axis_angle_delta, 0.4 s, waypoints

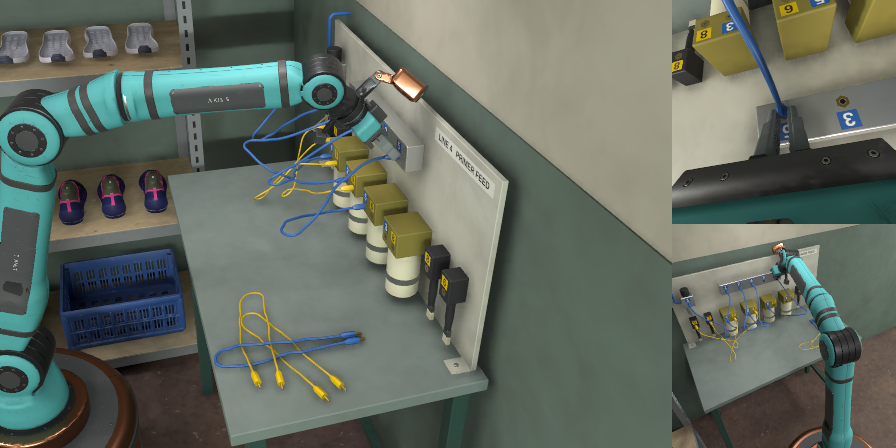R 874 -202 318, 67 -4 -74, 6 100 0, 11. Camera 278 -1407 983, 31 79 -53, 93 -35 2

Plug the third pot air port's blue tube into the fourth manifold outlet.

position: 0.0 0.0 -0.1; rotation: -0.03 0.95 -0.31 0.4; gripper: 0.0
